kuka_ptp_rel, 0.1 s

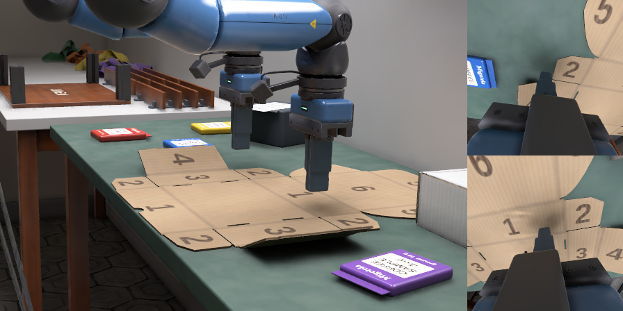R joints -17 20 68 0 -88 17, 537 -75 40, 0 0 -100, 0 -100 0, 0. L joints -1 17 74 0 -91 1, 540 205 47, -1 0 -100, 0 -100 0, 0. Torso joints 753. Base. Camera 9 -995 300, 39 90 -21, 92 -39 2

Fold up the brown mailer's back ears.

R: PTP_REL {A1 0.01, A2 0.34, A3 -0.69, A4 0.01, A5 0.34, A6 -0.01}
R: GRIP(0.2)
L: PTP_REL {A1 -0.10, A2 0.03, A3 -0.28, A4 -0.01, A5 0.24, A6 0.10}
L: GRIP(0.4)
